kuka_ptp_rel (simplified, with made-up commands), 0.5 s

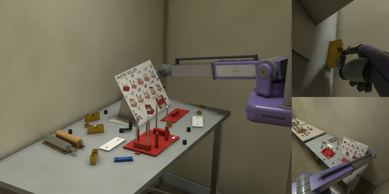R joints 27 77 314 62 -54 -125, 905 -274 894, 60 -13 -79, 47 86 22, 0, tips 33 78 94, 29 112 115, 5 29 74, -8 26 69, -19 28 64. Torso joints 712. Base. Camera -102 2275 1800, 32 -89 -32, -94 -35 1

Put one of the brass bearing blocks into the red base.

PTP_REL {A1 2.06, A2 0.32, A3 0.9, A4 -0.21, A5 0.37, A6 0.31}
SET_index({index_x 0.6, index_y -1.4, index_z 1.3})
